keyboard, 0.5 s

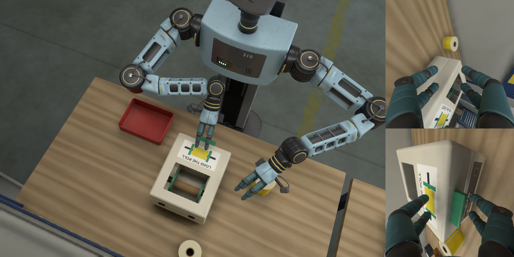R 63 1172 492, -18 73 -66, 20 68 70, 75, tips 19 -45 131, 19 46 131, -19 45 131, -19 -45 131. L 197 1112 279, -67 58 -47, -47 -82 -33, 42, tips 19 29 131, 19 -29 131, -19 -29 131, -19 29 131. Base. Camera 1315, 2 91 42, 100 -2 0

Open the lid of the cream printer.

R> a7 r56 s19 x10
